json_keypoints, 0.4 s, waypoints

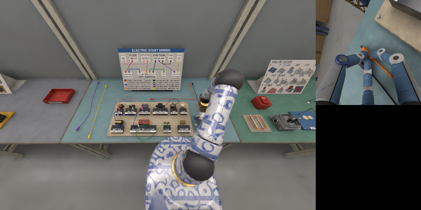R 306 -180 16, -68 -1 -74, 74 0 -68, 7, tips 0 -9 147, 12 5 145, -12 5 146. Base. Head 0 55. Camera 12 151 770, 57 0 -82, 0 -100 0
{"arm": {"points": [387.6, -178.8, 104.2, 296.6, -179.7, 24.8, 316.4, -179.6, 6.7], "thumb": [0.0, -8.7, 146.5], "index": [11.6, 5.4, 145.5], "middle": [-11.7, 5.1, 145.8]}, "base": [0.0, 0.0, 0.000], "head": [0.000, 0.960]}

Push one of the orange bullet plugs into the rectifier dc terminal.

{"arm": {"points": [386.2, -179.0, 100.7, 294.2, -179.9, 22.2, 316.3, -179.7, 2.1], "thumb": [0.0, -6.2, 146.7], "index": [12.3, 10.7, 148.8], "middle": [-11.6, 12.6, 148.9]}, "base": [-0.1, -0.1, 0.000]}
